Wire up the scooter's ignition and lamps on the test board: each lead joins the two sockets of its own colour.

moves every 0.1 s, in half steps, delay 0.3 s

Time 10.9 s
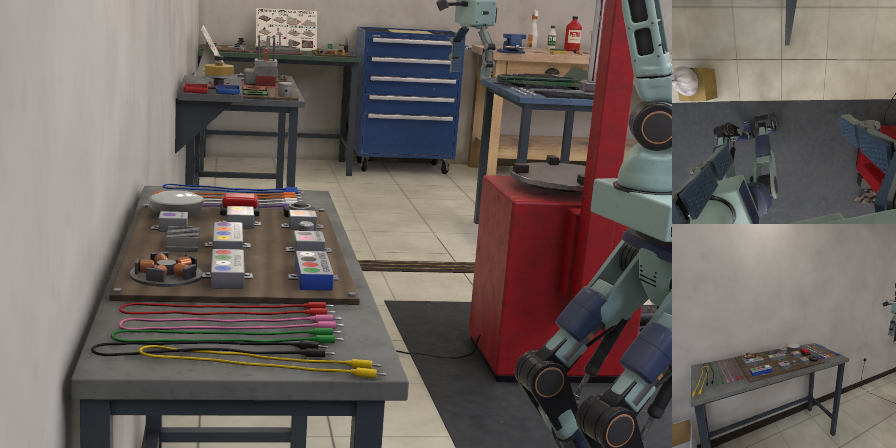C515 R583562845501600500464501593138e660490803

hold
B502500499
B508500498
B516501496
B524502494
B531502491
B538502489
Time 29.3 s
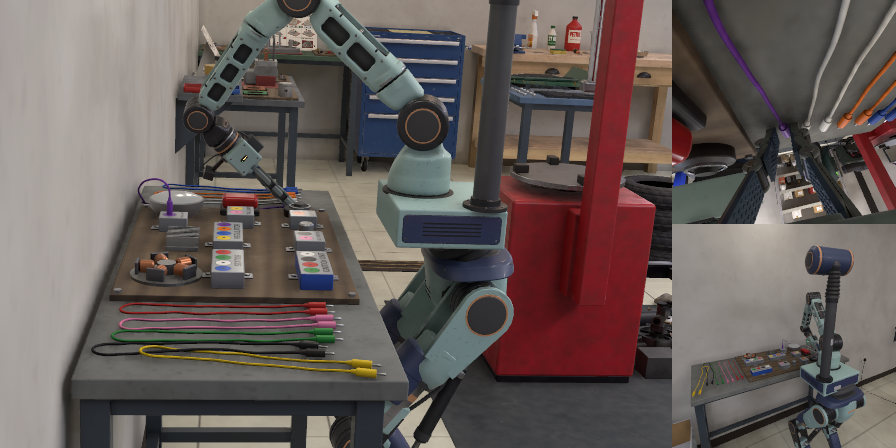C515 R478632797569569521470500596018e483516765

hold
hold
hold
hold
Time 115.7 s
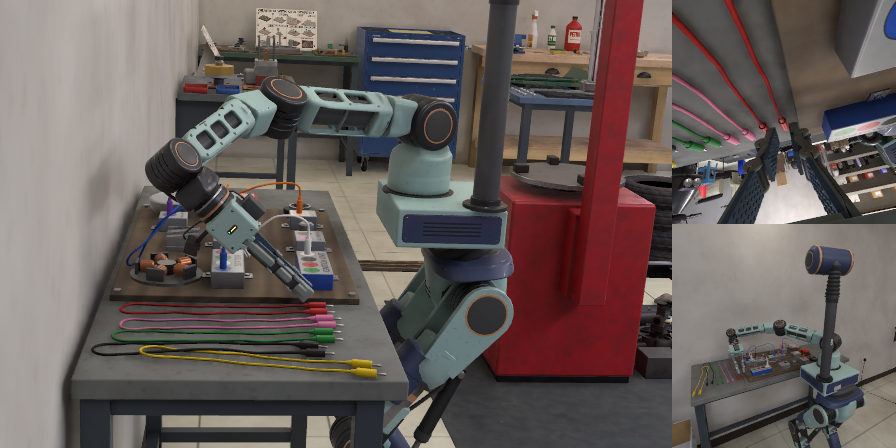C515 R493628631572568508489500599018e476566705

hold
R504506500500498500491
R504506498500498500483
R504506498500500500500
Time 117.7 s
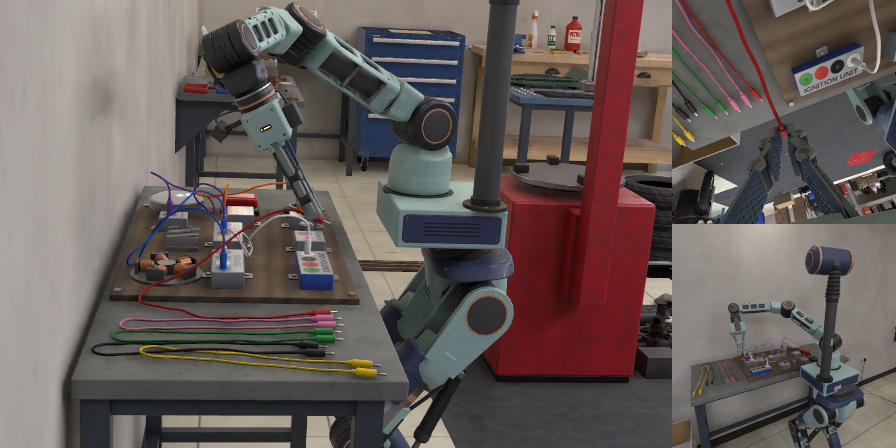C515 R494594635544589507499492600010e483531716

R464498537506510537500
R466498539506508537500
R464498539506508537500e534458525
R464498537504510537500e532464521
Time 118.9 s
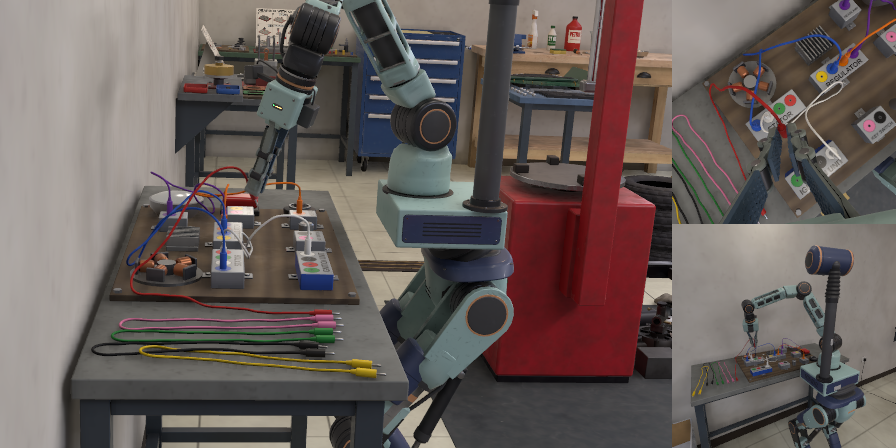C515 R470592660466592518530492595010e506502731

R476570524505508529500e483522466
R484584515504504521500e476532459
R496576504501502510500e476532463
R500560502500502504500
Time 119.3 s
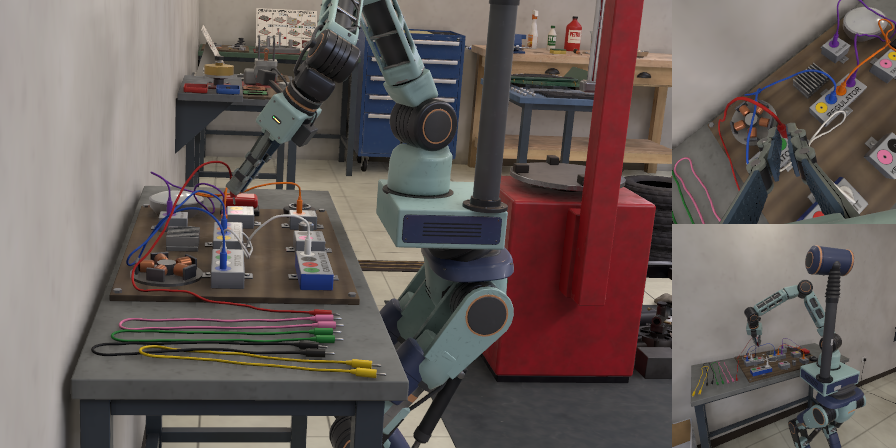C515 R463596668445580525538497592010e509501728

R500542500
R502520500500500500500
hold
R500500500
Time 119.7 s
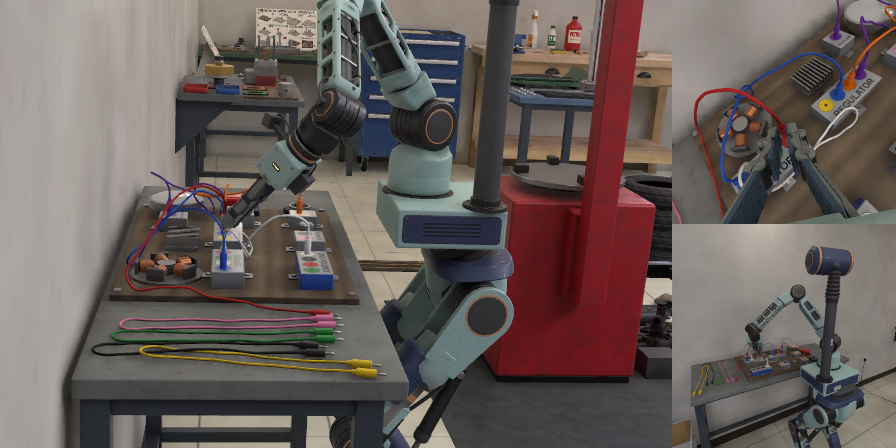C515 R461612670438573528541500591010e504508720

hold
hold
hold
hold
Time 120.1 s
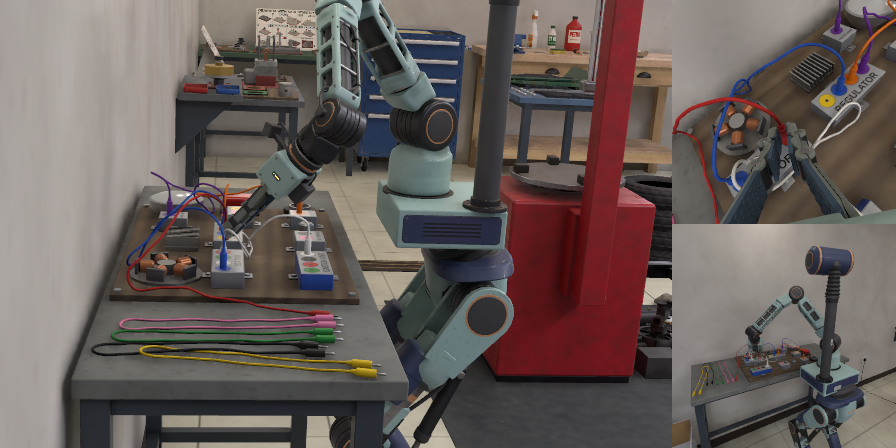C515 R461614670438573528541500591010e503509719

hold
hold
R498504502
R496510504
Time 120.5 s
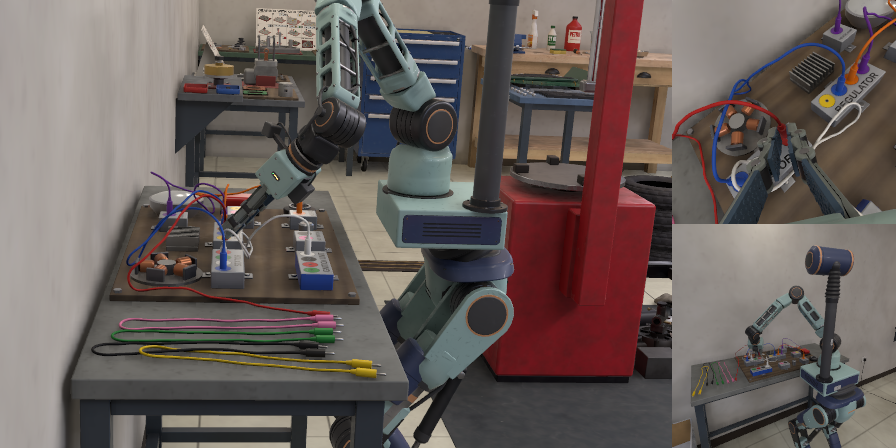C515 R461615670438573528541500591010e503509719

R496512502
R498510500
R500508500
R500508500
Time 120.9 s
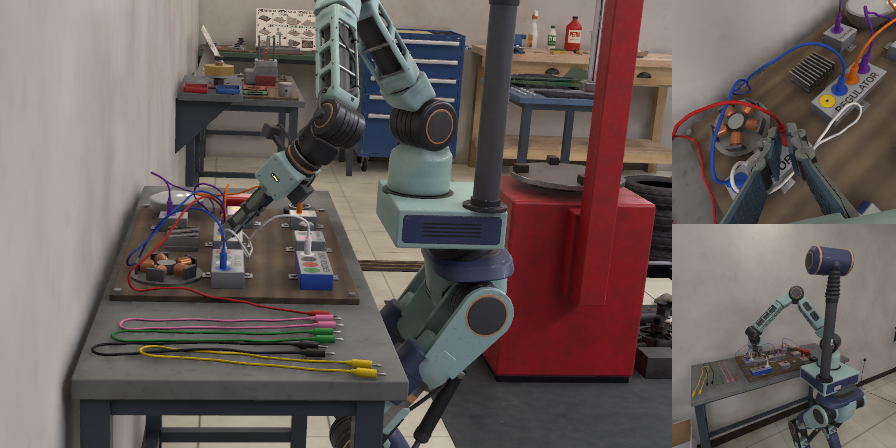C515 R460615670438573528541500591010e503509719

R500512500
R500514500
R500516500500500500500
R500520500
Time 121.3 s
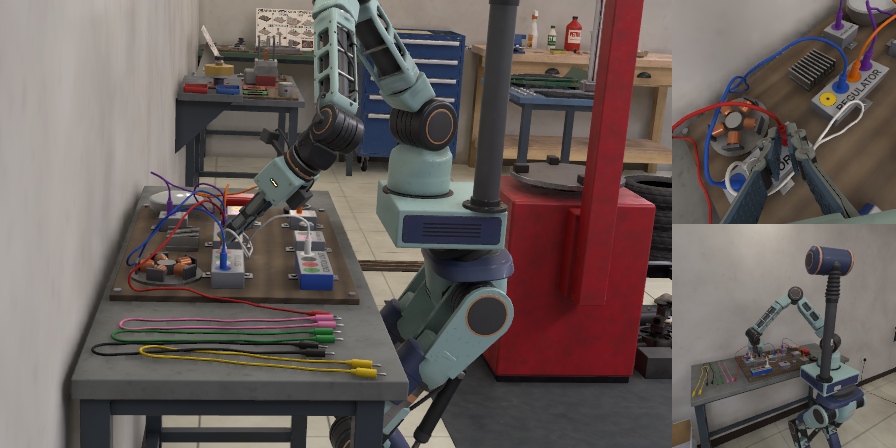C515 R460618670438573528541500591010e502510718

R500520500
R500524500
R500526500
R500528500
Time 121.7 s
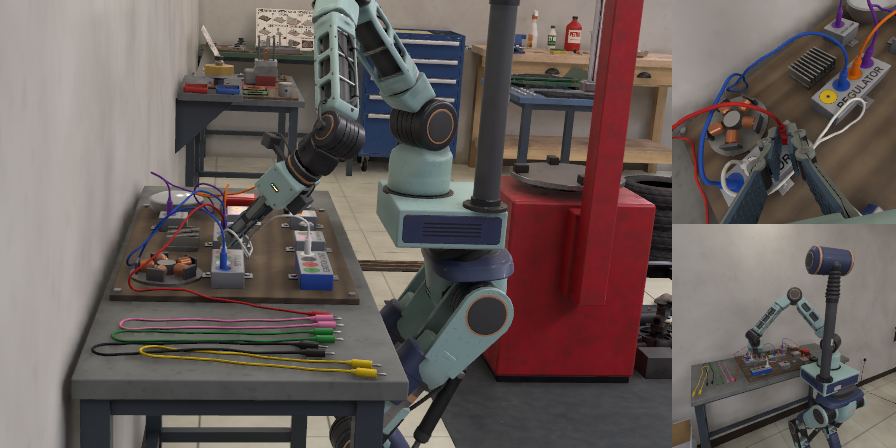C515 R460619670437572528541500591010e502511716

hold
hold
R500510500
R502502500501500494510
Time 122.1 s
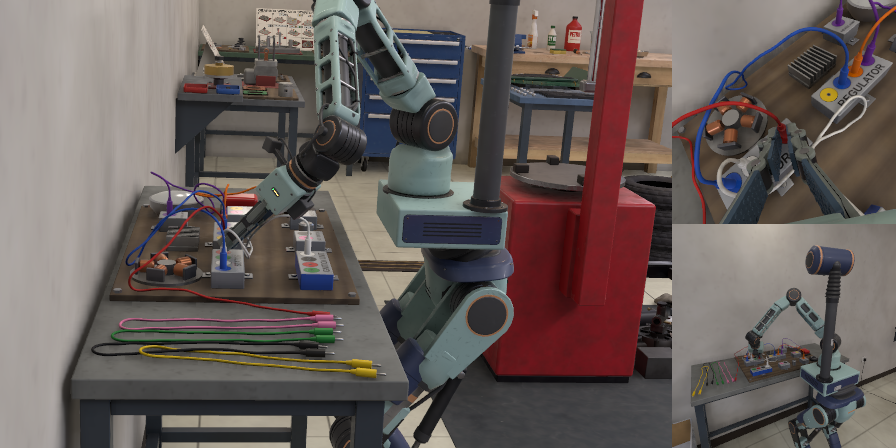C515 R460621670436571528541500591010e502512715

R502500500500500496507
hold
hold
R502496500
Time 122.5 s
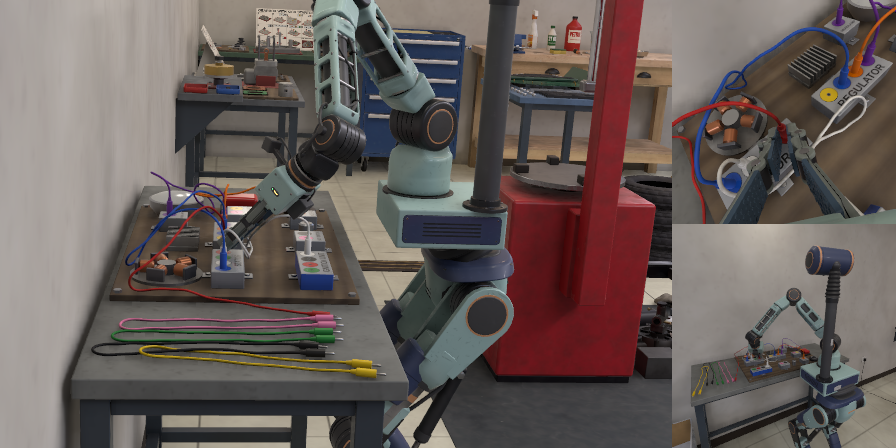C515 R460621670437572529541499591011e502512716

R513480495
R525458488498500498500e513480515
R534434483495500491500
R536418484493500487500
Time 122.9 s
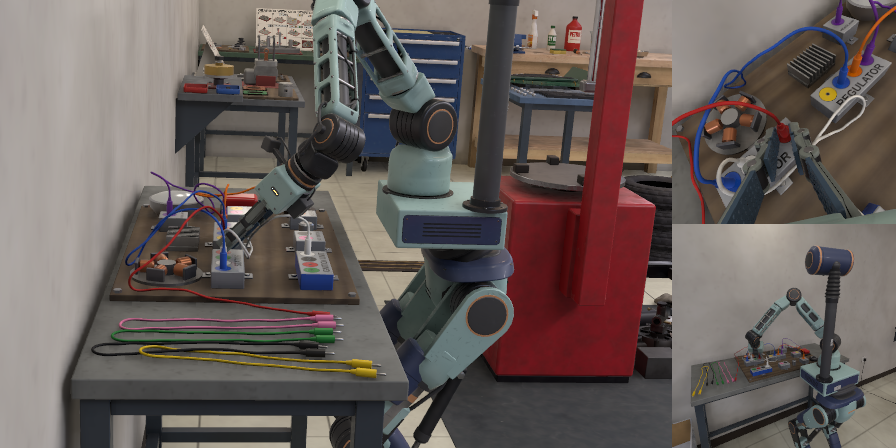C515 R461620670437572529541499591018e502512716

R538408482492500479500
R538408478489500473503
R531434473485500468500
R526462464486500464500e485498527
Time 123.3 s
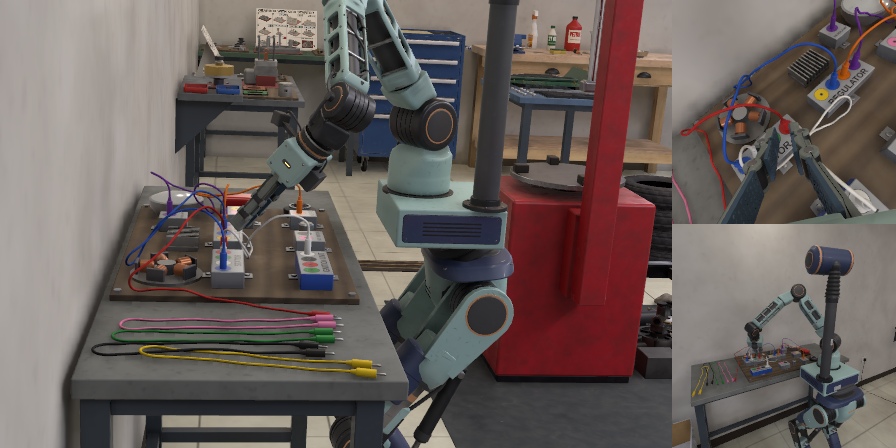C515 R467607667441577526540500591018e507505722

R520490460486500464500e467514513
R518504460484502464500
R518508460484502464500
R518508460484500464500
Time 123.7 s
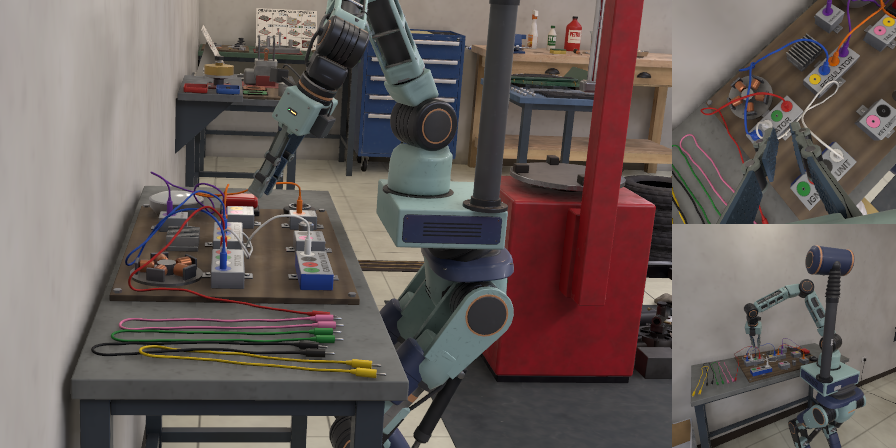C515 R475592661460590517540500592021e510500731

R518508460484500464500
R516508459484500464500
R516510461483500466500
R516510459484500464500
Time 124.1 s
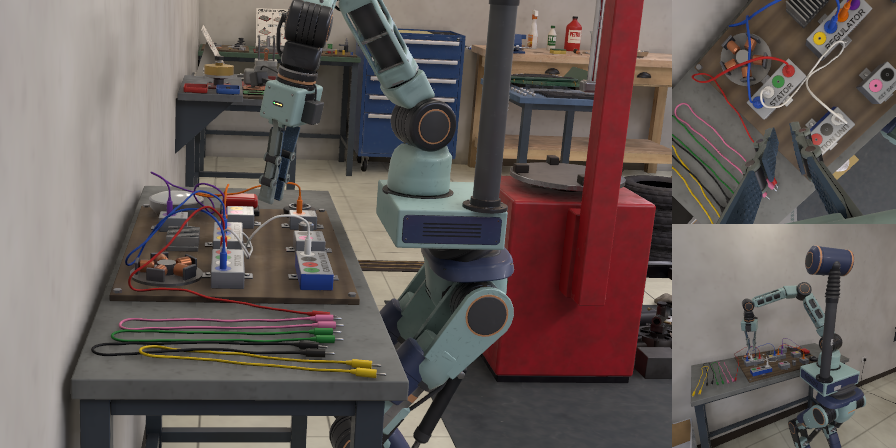C515 R479593652486599506541500591021e501504732

R518508460484500464500e446548501
R518510460483500466500e446552501
R516512461483502466500
R516512461484502464500
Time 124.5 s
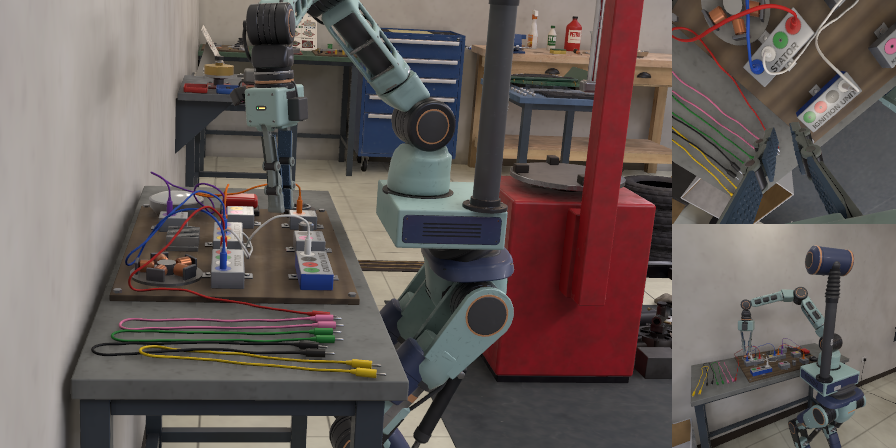C515 R483595643513599494541500591021e491512732

R516514461484500464500
R516524461484500464500
R513550467483500466500
R511574475485500468500
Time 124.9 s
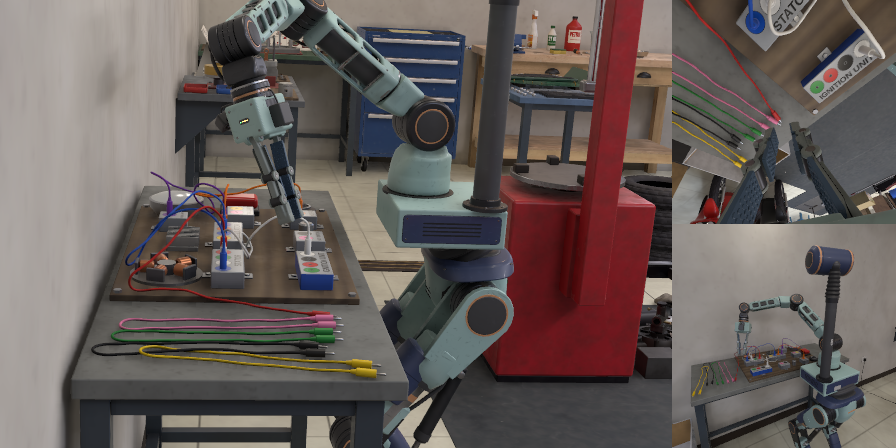C515 R487597634538591482542500591021e480524731

R505586486488502477500e458586500
R501584494491502485500
R498564500495500491500
R500546502497500494500
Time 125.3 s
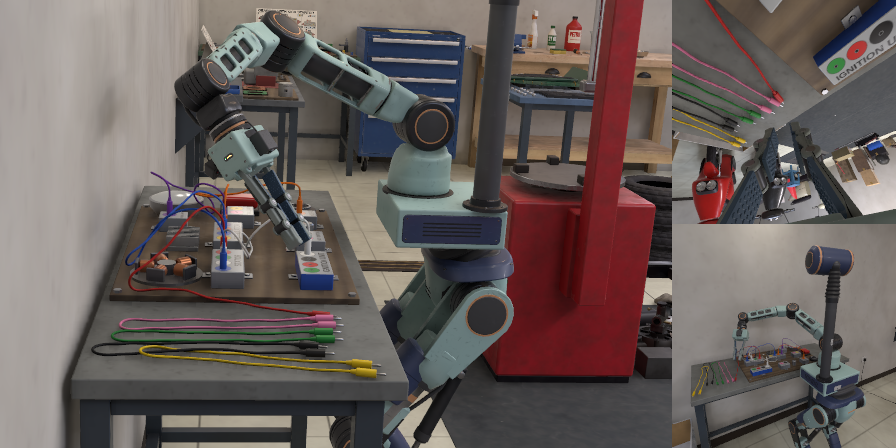C515 R490607627560575473541500591021e471540729

R500524500
hold
hold
hold
